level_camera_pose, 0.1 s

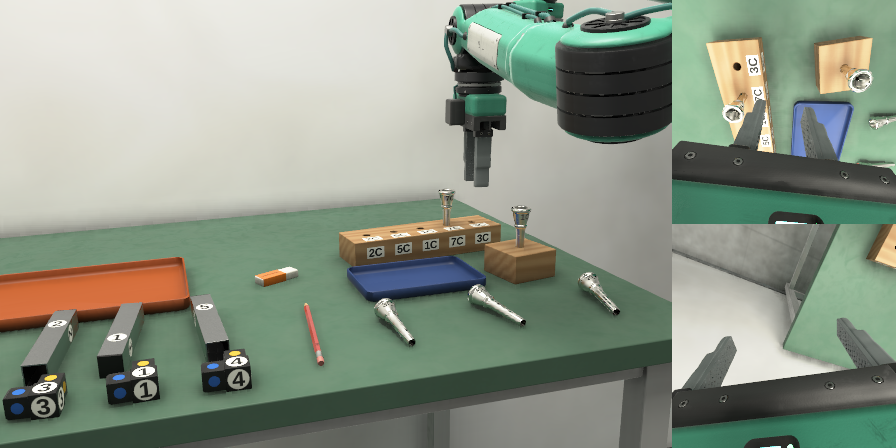R 362 52 1278, -4 100 -2, -69 -4 -72, 110. L 202 190 995, -1 100 0, 10 0 -99, 39. Camera 319, -1 25 97, 100 3 0
R590513570496600498431496428110 L551547499499600500510500401039

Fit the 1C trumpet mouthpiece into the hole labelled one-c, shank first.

L558548488500600500510500401039
